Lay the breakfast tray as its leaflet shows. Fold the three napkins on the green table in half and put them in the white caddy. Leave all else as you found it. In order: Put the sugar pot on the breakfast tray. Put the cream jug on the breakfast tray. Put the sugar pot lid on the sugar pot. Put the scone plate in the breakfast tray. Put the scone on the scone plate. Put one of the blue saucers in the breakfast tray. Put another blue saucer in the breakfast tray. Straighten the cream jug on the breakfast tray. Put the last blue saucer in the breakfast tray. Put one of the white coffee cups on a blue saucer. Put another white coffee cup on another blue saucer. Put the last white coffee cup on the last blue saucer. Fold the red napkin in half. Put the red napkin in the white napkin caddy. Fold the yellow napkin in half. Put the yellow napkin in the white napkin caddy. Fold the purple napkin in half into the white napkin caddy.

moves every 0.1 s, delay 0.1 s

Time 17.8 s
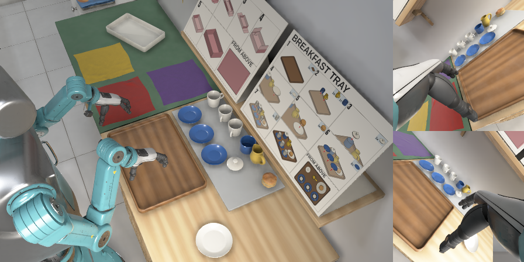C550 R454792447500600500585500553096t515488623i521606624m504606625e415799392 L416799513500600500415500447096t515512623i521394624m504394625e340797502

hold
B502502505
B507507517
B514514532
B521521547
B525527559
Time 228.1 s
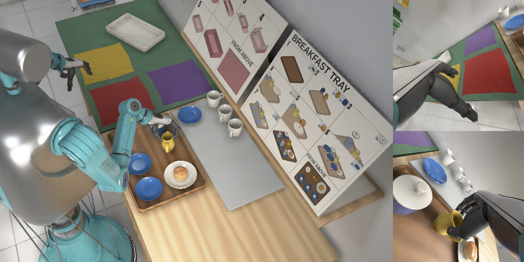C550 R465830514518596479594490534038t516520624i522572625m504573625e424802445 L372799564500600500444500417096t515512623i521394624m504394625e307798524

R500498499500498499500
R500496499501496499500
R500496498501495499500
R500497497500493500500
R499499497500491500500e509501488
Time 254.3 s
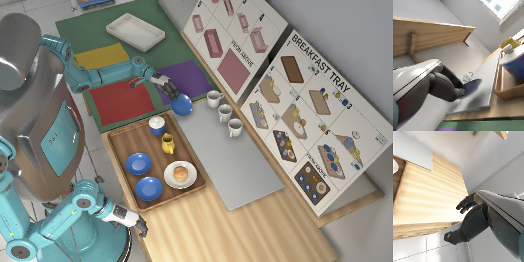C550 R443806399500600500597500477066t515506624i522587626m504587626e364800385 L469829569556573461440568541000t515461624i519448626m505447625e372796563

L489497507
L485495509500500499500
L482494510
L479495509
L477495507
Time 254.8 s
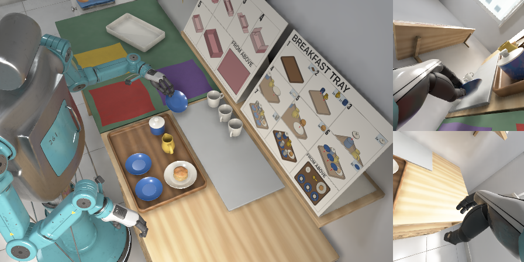C550 R443806399500600500597500477066t515506624i522587626m504587626e364800385 L464827572557573461440569541000t515461624i519448626m505447625e367796564

L476496504
L475497500499500499500
L473498497
L472499493
L471499491
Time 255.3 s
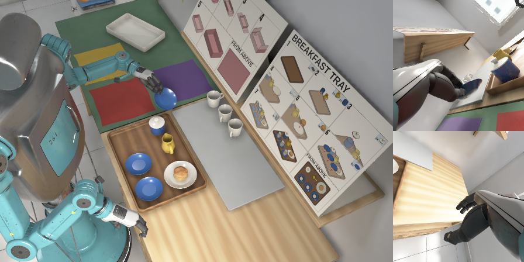C550 R443806399500600500597500477066t515506624i522587626m504587626e364800385 L451826574558572461441569541000t515461624i519448626m505447625e356795562

L471499491e474495491
L472499491
L473499490
L475500488
L477500486500500500500
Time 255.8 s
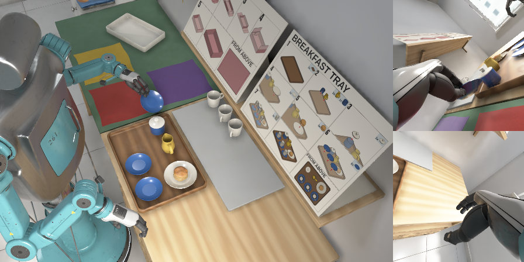C550 R443806399500600500597500477066t515506624i522587626m504587626e364800385 L437825569558572461441570541000t515461624i519448626m505447625e343793556

L478499483
L480499481
L482500479
L483500479500500500500
L483500478e480491484
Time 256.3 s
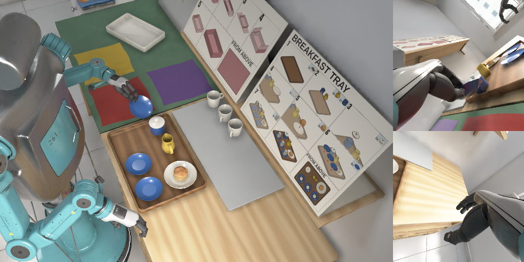C550 R443806399500600500597500477066t515506624i522587626m504587626e364800385 L424825560558572462441569541000t515461624i519448626m505447625e333791546

L483500478499499500500e477486489
L485500479e478485493
L487500479e481485494
L491501479500499500500e484486495
L493502479e486487496
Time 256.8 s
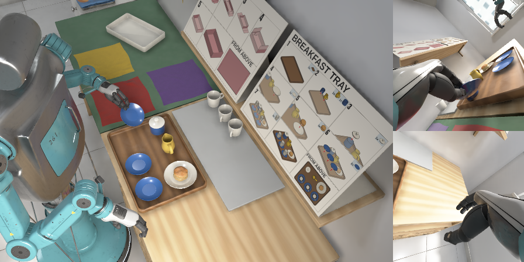C550 R443806399500600500597500477066t515506624i522587626m504587626e364800385 L416825549558572462440569540000t515461624i519448626m505447625e323785540

L495502479500499500500t502484494i501515494m500508496e488488498
L497501479500499500500e489489499
L499502480e490490500
L499502480500499500500i498512495m500508495e492491500
L499501479500499500500e492490500
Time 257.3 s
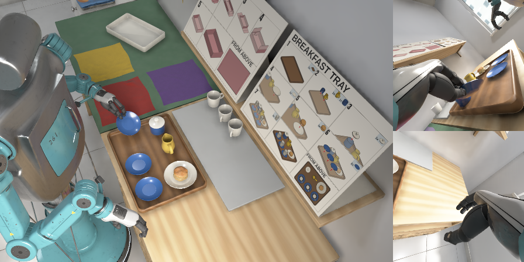C550 R443806399500600500597500477066t515506624i522587626m504587626e364800385 L414826539558572463439569539000t515462624i522449626m504447625e316779539

L498502479500498500500e492490501
L498503481e494492502
L499503483500499501500e495494503
L500504485501499501500e497496502
L499505487e498497501
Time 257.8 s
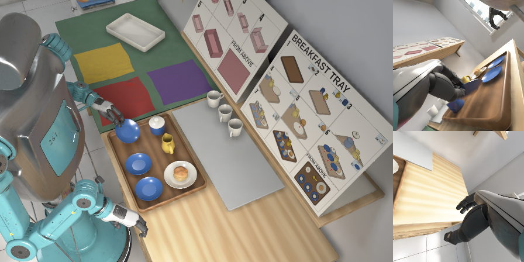C550 R443806399500600500597500477066t515506624i522587626m504587626e364800385 L414827528559573465437568537000t515462624i522449626m503447624e313774539

L499505490e500499501
L500506492500499501500e500500501
L501505494e501501500
L500504495e501501499
L500503497
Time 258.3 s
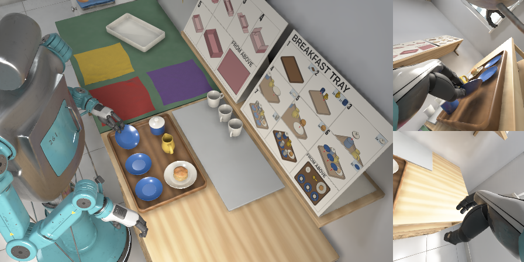C550 R443806399500600500597500477066t515506624i522587626m504587626e364800385 L414830523558574467436567537000t515462624i522449626m503447624e313774540

L500502498
hold
hold
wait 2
L500501500
L500503500501499501500
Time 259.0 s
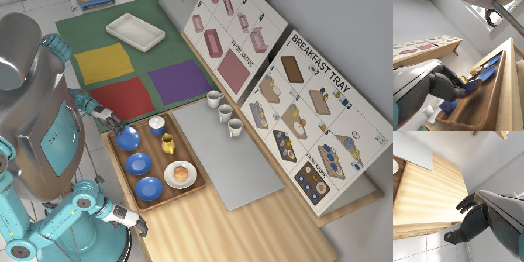C550 R443806399500600500597500477066t515506624i522587626m504587626e364800385 L414831522558574467436567537000t515462624i522449626m503447624e313774539

L500504500
L500505500501500501500
L500505500501500502500
L500505501
L499505500
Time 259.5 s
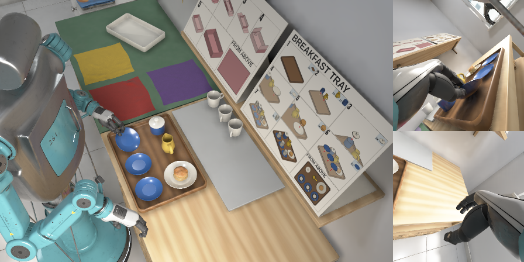C550 R443806399500600500597500477066t515506624i522587626m504587626e364800385 L414834522557576469434565537000t515462624i522449626m503447624e314775539

L500505500501500501500
L500505500501500502500
L500504500
L500504500
Lt502483494i498513494
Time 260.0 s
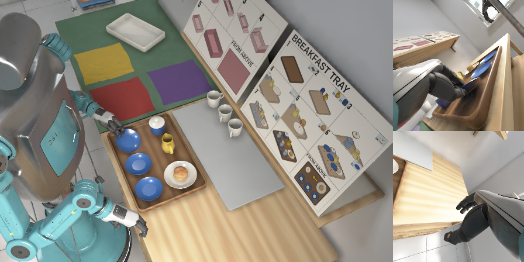C550 R443806399500600500597500477066t515506624i522587626m504587626e364800385 L413836522555578469432563538000t515462624i522449626m503448624e314775540

L500501500
hold
hold
L501501499501500501500
L502502499501500502500
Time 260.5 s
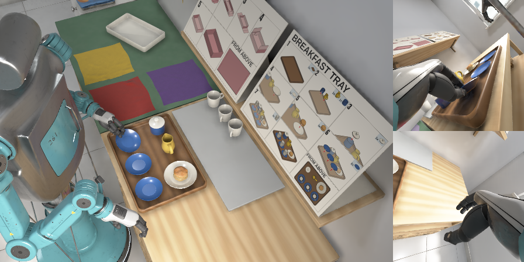C550 R443806399500600500597500477066t515506624i522587626m504587626e364800385 L413837522555578469432563538000t515462624i520449625m503448624e314776539

L503502499
L503502499500500501500
hold
hold
hold
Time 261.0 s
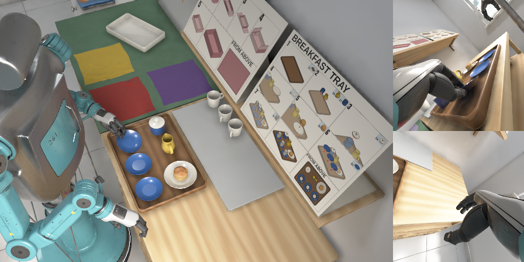C550 R443806399500600500597500477066t515506624i522587626m504587626e364800385 L414838521554579470431561539000t515463624i520449625m503448624e315776541

L500500500501500501500t501491497i500507497m501503498
L500500500502500502500t500499500i500501500m500501500
L499501501502501504500t500501500i500499500m500499500
L498502502503501506500t500501500i500498500m499498500
L498501502504500506500t500501500m500497500e502492524
L498501502504500506500t500502500i500497500m500497500
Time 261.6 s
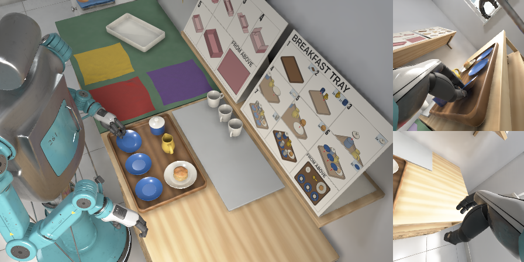C550 R443806399500600500597500477066t515506624i522587626m504587626e364800385 L414838522549583472428556541003t515465625i520447626m503447624e315774545

L498501502503500506500t500508499i500489499m500491500
L497502502503500506500t501512499i500486500m500488501
L497502502503500505500t501509499i501489500e508490530
L497502502503500505500t500504500
L498501501503500505500t500499500
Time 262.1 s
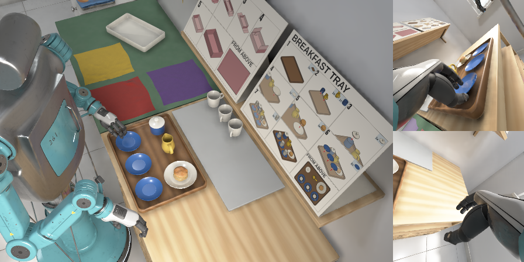C550 R443806399500600500597500477066t515506624i522587626m504587626e364800385 L412839523540588477423547544023t515474624i520436625m503436624e317770559

L498500501t500497500m501499500
L499500501501500502500
hold
hold
hold
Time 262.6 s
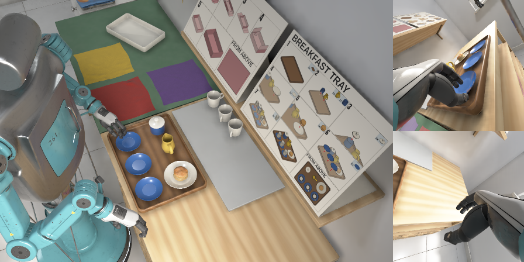C550 R443806399500600500597500477066t515506624i522587626m504587626e364800385 L411840524535592480420540545026t515474624i521433625m504433625e323765572

hold
hold
Le495502492
hold
Le490505483
Lt500502500i500498500m500498500e487507477
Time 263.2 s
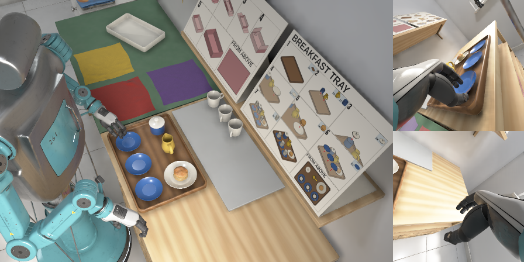C550 R443806399500600500597500477066t515506624i522587626m504587626e364800385 L411840524535592480420540545026t515474624i521433625m504433625e322766570

L500499500t500508500i500492500m500492500e488505479
L500497500t500513500i500487500m500487500e494502489
L501494501t500517500i500484500m500484500e497498498
L501490501t500518500i500483500m500483500
L504485500501499501500t500517500i500483500m500483500
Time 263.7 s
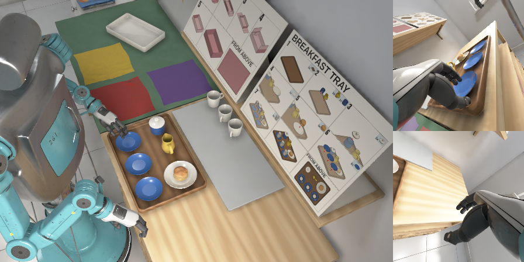C550 R443806399500600500597500477066t515506624i522587626m504587626e364800385 L411839524535592480420540545050t515485624i521420626m504420625e318768563

L508481501502498502500t499515500m500489500
L513476501502497503500t499510500
L518474501502497504500t500503500
L523474501502496504500t500499500e505522476
L528476502502495504500e516526489
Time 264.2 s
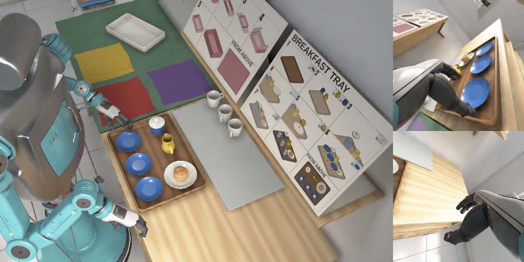C550 R443806399500600500597500477066t515506624i522587626m504587626e364800385 L416828524532593484417536544086t515505624i521404626m504404625e315771552

L534480503502494504500e528531500
L540485503501494504500e539535508
L545488502501494504500e550535516
L548491503502493504500e557534513
L551492504502493503500e561532504
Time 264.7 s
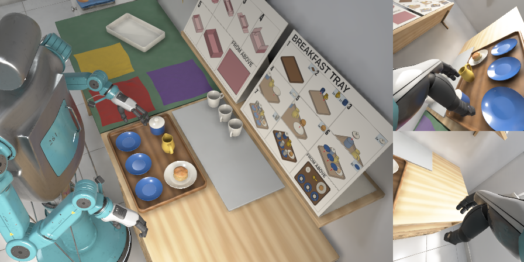C550 R443806399500600500597500477066t515506624i522587626m504587626e364800385 L434819526526596489411528536084t515503624i521403626m504404625e331787553

L551493503501494503500e563528496
L551494503501494503500
L551495503501494503500
L550496503501494503500
L549498503501495503500
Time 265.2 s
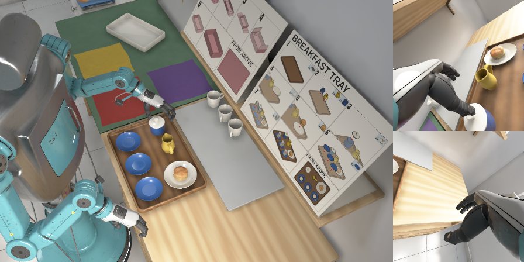C550 R443806399500600500597500477066t515506624i522587626m504587626e364800385 L461816528521598494406521526084t515503624i521403626m504404625e363800552

L548500502501495502500
L547502502501495501500
L546503503500495501500
L546504502500496501500
L546504502500496500500
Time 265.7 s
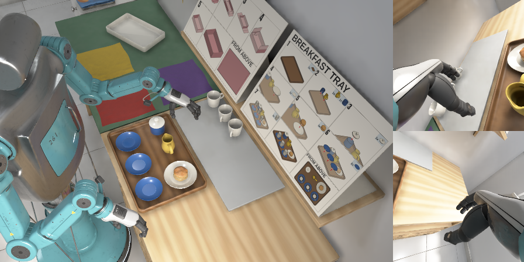C550 R443806399500600500597500477066t515506624i522587626m504587626e364800385 L485816530516599497403517517084t515503624i521403626m504404625e389800549

L546504502500496500500
L545505502501496501500
L544505502501496501500
L541505502500496500500
L537506501500497500500
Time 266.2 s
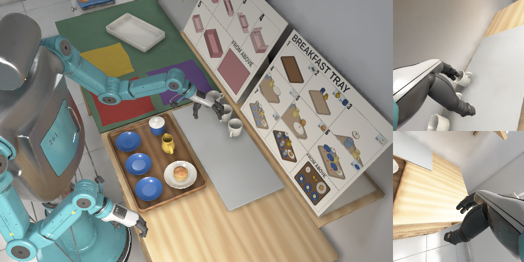C550 R443806399500600500597500477066t515506624i522587626m504587626e364800385 L509818531514599499402514510084t515503624i521403626m504404625e410793544

L532507500500498499500
L529508500500498499500
L527508500
L526508500500499499500
L523509500500499499500
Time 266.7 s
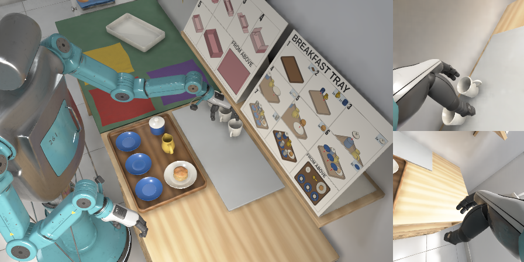C550 R443806399500600500597500477066t515506624i522587626m504587626e364800385 L526822532513599499401513506084t515503624i521403626m504404625e424784539

L519510499
L514511499500499499500
L509512500
L504512500
L502511500
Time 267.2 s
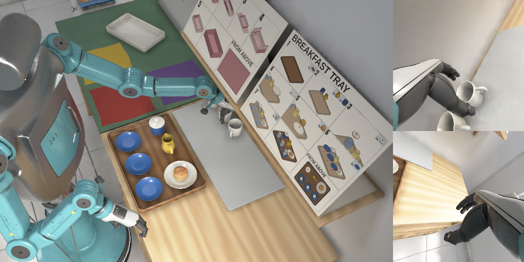C550 R443806399500600500597500477066t515506624i522587626m504587626e364800385 L535827532514599499401514505084t515503624i521403626m504404625e433775536

L501510500
L501510500
L500509500
L500507500
L500505500
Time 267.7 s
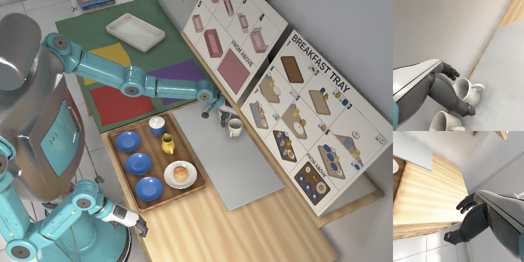C550 R443806399500600500597500477066t515506624i522587626m504587626e364800385 L535832532514599499401514505084t515503624i521403626m504404625e435773535

L500504500
hold
L500501500
hold
hold
L501501501500500501500t500498500m500502500
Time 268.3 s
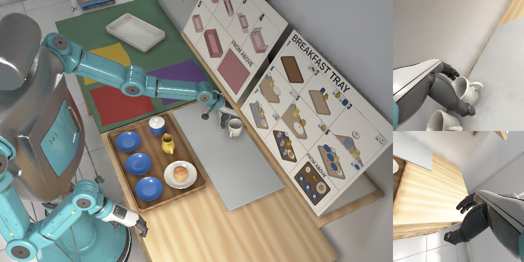C550 R443806399500600500597500477066t515506624i522587626m504587626e364800385 L536834532514599499401515505084t515503624i521403626m504404625e435772535

L501502502t500495500i500504500m500505500
L500502502t500495500m500505500
Lt500495500i500504500m500505500
Lt500495500i500504500m500505500
Lt500495500i500504500m500505500
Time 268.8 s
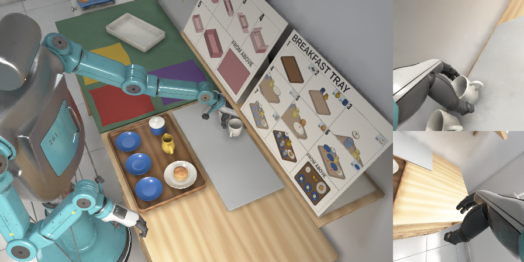C550 R443806399500600500597500477066t515506624i522587626m504587626e364800385 L536835532514599499401514505075t515498624i521407626m504409625e436770534

Lt500495500i500504500m500505500
Lt500495500i500504500m500505500
Lt500495500i500504500m500505500
Lt500496500i500504500m500505500
Lt500496500i501504500m500505500
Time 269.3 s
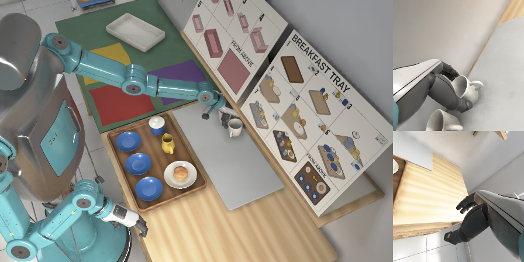C550 R443806399500600500597500477066t515506624i522587626m504587626e364800385 L536835533514599499401514505060t515490624i521414626m504417625e436770535

Lt500496500i501504500m499500500
Lt500501500i500504500m500499500
Li500505500
Lt500498500i500501500m500501500
Lt500489499i500504499m500504499
Lt501482498i500508499m500506499
Lt501482498i499510499
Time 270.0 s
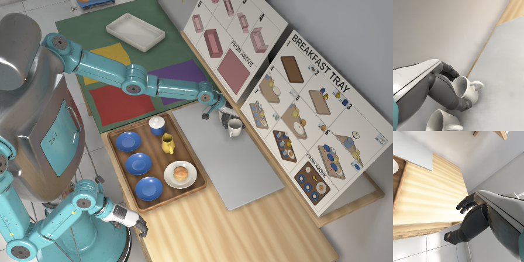C550 R443806399500600500597500477066t515506624i522587626m504587626e364800385 L536835533514599499401514505054t515488624i521419625m504419625e436770534

Lt501482498i499512499m500507499
hold
hold
L500499500
L500498500500499500500
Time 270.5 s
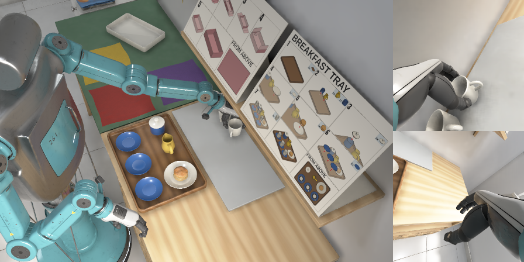C550 R443806399500600500597500477066t515506624i522587626m504587626e364800385 L536835533514599499401514505052t516487624i521420625m504420625e436770534

L500497500
L499495499
L498493498
L496492497
L492491493
